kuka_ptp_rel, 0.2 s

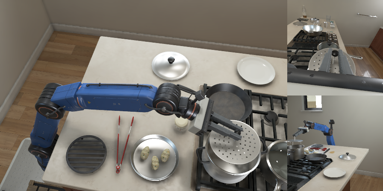R joints 92 19 57 -12 33 -168, 209 -1019 1199, -14 -94 -32, -99 15 0, 21. Camera -250 -787 2017, 56 12 -82, 19 -98 -1

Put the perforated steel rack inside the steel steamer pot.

PTP_REL {A1 -0.09, A2 0.42, A3 1.05, A4 -0.23, A5 -0.71, A6 0.62}
GRIP(0.0)
